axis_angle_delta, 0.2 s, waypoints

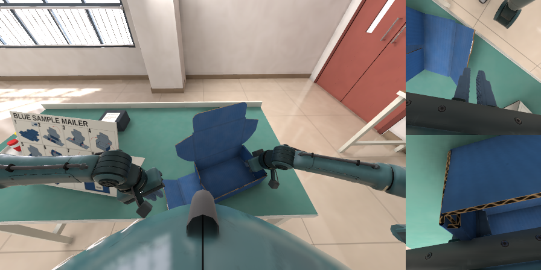R 453 -209 26, 45 19 -87, -39 92 0, 9. L 285 152 99, 9 -19 -98, -37 90 -21, 12. Base. Head 0 46. Camera 109 1 566, 70 0 -72, 0 -100 0

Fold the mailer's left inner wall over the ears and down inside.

right position: 0.1 0.0 -0.3; rotation: 0.54 -0.82 0.18 0.8; gripper: 0.4
left position: -0.5 2.5 -4.2; rotation: -0.93 -0.37 0.00 5.4
base: 0.0 0.0 0.0
